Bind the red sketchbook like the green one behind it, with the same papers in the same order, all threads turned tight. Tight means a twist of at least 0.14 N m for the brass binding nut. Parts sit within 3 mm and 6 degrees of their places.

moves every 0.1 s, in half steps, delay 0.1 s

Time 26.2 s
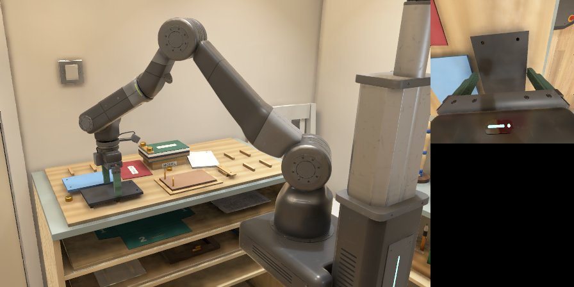C518 R423626526502600497551496414110e485508493

R507504495
R507500491
R505498492504500502500
R505502494
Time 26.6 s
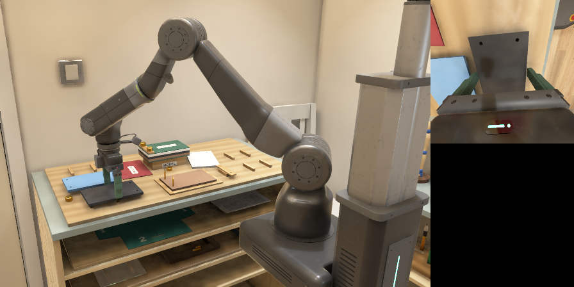C518 R424627524501600498551498414110e485507492

R504504496504500502500
R504504498
R504504498
hold
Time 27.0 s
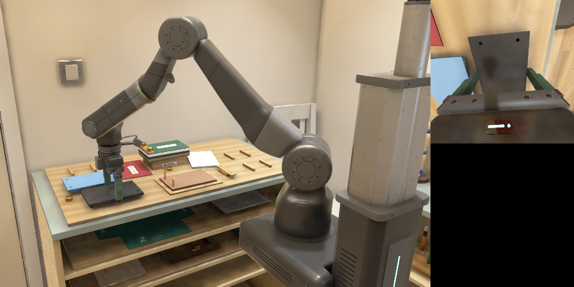C518 R424628524500600500551500414110e485507491

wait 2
R502498498500500500490
R502498498500500500490
R502498498500500500490
R502498500
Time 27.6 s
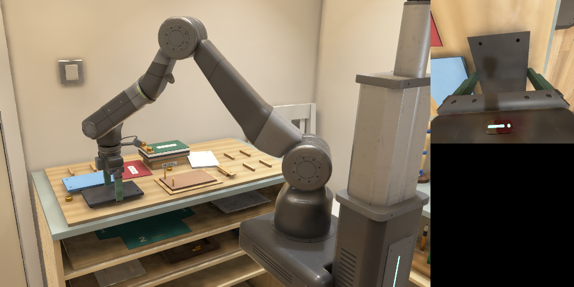C518 R424628524500600500551500414109e485507491

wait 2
R512480505500514500500
R525460510500532500500
R538446520500554500500
R548446524500570500500
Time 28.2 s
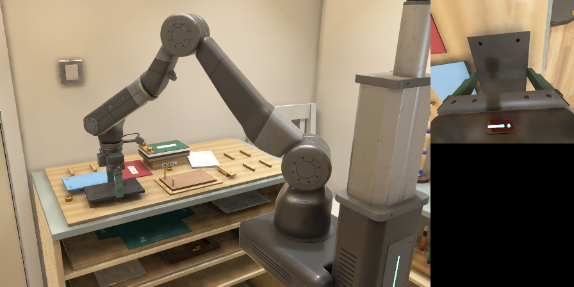C518 R428623526500600500536500407109e490502492

R554456527500576500500
R556468527500578500500
R556482529500580500500
R556490529502580500500
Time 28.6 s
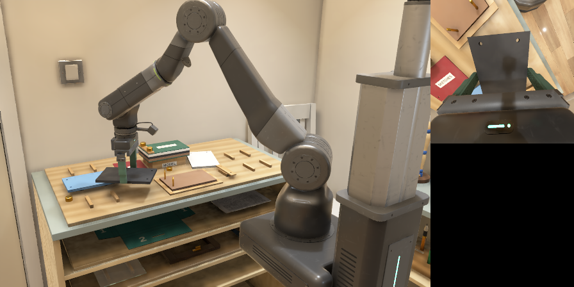C518 R439615532500600500479500402109e499495494

R554494527502580500500
R554496527500580500500
R556498529500580500500
R556496529500578500500
